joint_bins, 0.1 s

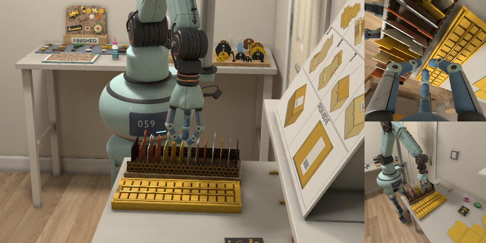R joints -7 28 102 -5 43 25, 480 45 129, 0 -5 -100, 97 -25 1, 17, tips 0 -17 147, 14 8 146, -14 8 146. Torso joints 281. Base. Camera 1928 -191 689, -93 15 -33, 15 99 1

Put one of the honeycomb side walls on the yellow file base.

127 131 126 126 129 132 33 128 128 128 128 128 128 128 128 128 128 128 128 128
